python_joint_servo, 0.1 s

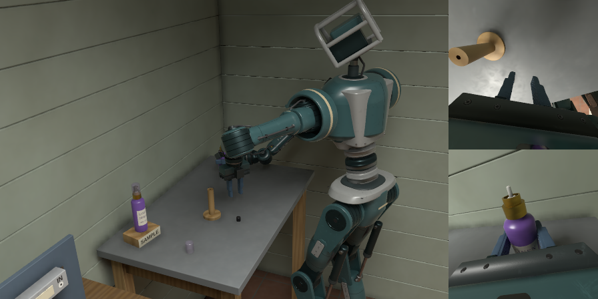R joints 66 -9 -121 56 -36 -44 -47, 582 184 87, 81 57 -12, 58 -82 0, 47. L joints 72 90 -98 130 72 -70 -148, 286 361 91, 0 0 -100, -19 -98 0, 34. Torso joints 462. Base. Camera -864 1389 900, 70 -60 -38, -66 -75 -5
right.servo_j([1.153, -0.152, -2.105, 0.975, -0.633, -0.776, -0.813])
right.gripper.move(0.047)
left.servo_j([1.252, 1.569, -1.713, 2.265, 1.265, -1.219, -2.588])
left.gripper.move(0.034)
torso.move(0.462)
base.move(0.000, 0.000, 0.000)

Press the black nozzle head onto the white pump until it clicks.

right.servo_j([1.152, -0.153, -2.105, 0.974, -0.632, -0.776, -0.813])
right.gripper.move(0.040)
left.servo_j([1.160, 1.680, -1.783, 2.273, 1.175, -1.078, -2.648])
